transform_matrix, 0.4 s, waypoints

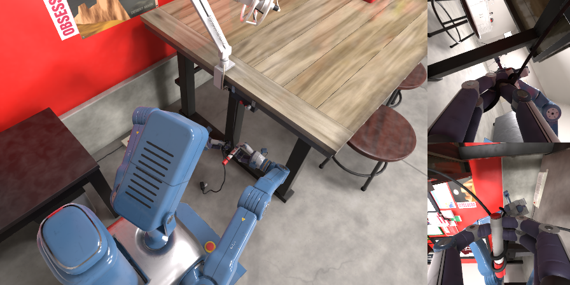R 600 126 408, -18 98 2, -1 2 -100, 11, tips 0 -17 131, 12 11 130, -12 11 130. L 601 170 378, 48 -86 16, -40 -5 92, 0, tips 0 -15 137, 12 7 141, -12 13 139. Camera -26 -311 1491, 43 40 -81, 71 -70 3
right matrix: 0.984 -0.013 -0.178 0.600 0.178 0.019 0.984 0.126 -0.010 -1.000 0.021 0.408; gripper: 0.011; thumb: 0.000 -0.017 0.131; index: 0.012 0.011 0.130; middle: -0.012 0.011 0.130
left matrix: 0.781 -0.396 0.483 0.601 0.508 -0.048 -0.860 0.170 0.364 0.917 0.163 0.378; gripper: 0.000; thumb: 0.000 -0.015 0.137; index: 0.012 0.007 0.141; middle: -0.012 0.013 0.139

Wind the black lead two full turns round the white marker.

right matrix: 0.984 -0.014 -0.180 0.600 0.181 0.019 0.983 0.126 -0.011 -1.000 0.021 0.408; gripper: 0.000; thumb: 0.000 0.007 0.113; index: 0.012 -0.007 0.119; middle: -0.012 -0.007 0.119
left matrix: 0.783 -0.395 0.481 0.580 0.505 -0.046 -0.862 0.161 0.363 0.917 0.163 0.347; thumb: 0.000 -0.032 0.121; index: 0.012 0.025 0.128; middle: -0.012 0.027 0.129
